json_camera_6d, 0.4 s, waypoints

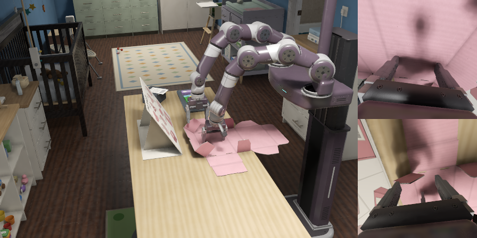R 97 1 1866, 2 89 46, 98 -12 19, 88. L 176 100 1822, -2 68 74, -98 12 -14, 94. Base. Camera 961, -4 -88 -47
{"right": {"position": [0.097, 0.001, 1.866], "rotation": [-0.219, -0.448, 0.867, 0.975, -0.118, 0.186], "gripper": 0.088}, "left": {"position": [0.176, 0.100, 1.822], "rotation": [0.180, 0.726, -0.663, -0.983, 0.117, -0.140], "gripper": 0.094}, "base": [0.000, 0.000, 0.000]}

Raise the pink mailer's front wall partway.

{"right": {"position": [0.144, -0.002, 1.874], "rotation": [-0.219, -0.448, 0.867, 0.975, -0.143, 0.172], "gripper": 0.087}, "left": {"position": [0.177, 0.105, 1.825], "rotation": [0.187, 0.725, -0.663, -0.982, 0.120, -0.145], "gripper": 0.094}, "base": [0.000, -0.001, 0.000]}
